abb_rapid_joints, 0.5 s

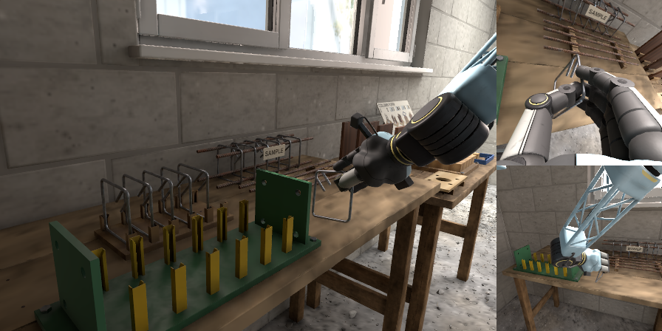R joints 97 95 22 126 -33 -70 14, 393 -382 101, 70 -49 -52, -32 -87 38, 0, tips 0 -5 173, 30 2 177, 0 6 178, -30 3 176. Torso joints 829. Camera 132 344 318, 58 -78 -25, -80 -60 2
MoveAbsJ [97.2,95.2,22.5,125.6,-33.1,-70.0,14.0], vmax, fine, tool0;
g_MoveTo 0.0;
Set_thumb [0.0,-4.8,173.2];
Set_index [30.3,2.4,176.9];
Set_middle [0.0,6.3,177.9];
Set_ring [-30.3,2.6,176.5];
Set_torso [829.3];

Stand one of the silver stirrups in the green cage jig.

MoveAbsJ [95.8,98.0,17.3,122.6,-42.7,-77.1,20.1], vmax, fine, tool0;
Set_thumb [0.0,-5.7,174.2];
Set_index [30.3,2.8,177.4];
Set_middle [0.0,3.9,176.7];
Set_ring [-30.3,3.1,177.3];
